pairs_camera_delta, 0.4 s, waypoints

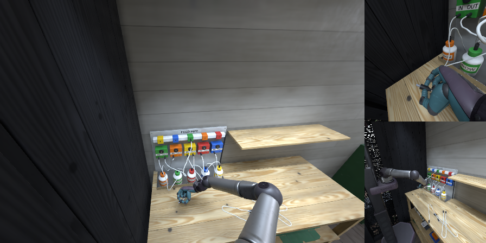R -11 545 817, -43 88 -21, -74 -21 64, 1, tips 18 35 106, 18 57 108, 6 45 63, -10 42 56, -22 41 51. Base. Camera 1011, 0 -88 -47

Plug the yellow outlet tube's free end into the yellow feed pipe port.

position x=-35 y=-76 z=+2 rotation rx=-16.5 ry=+19.7 rz=+12.6 grip=-1 thumb thumb_x=+2 thumb_y=+19 thumb_z=-13 index index_x=+5 index_y=-20 index_z=-14 middle middle_x=+0 middle_y=+0 middle_z=+0 ring ring_x=+0 ring_y=-1 ring_z=+1 little little_x=+0 little_y=+0 little_z=+0 | base forward=+0 left=+0 turn_left=+0.0
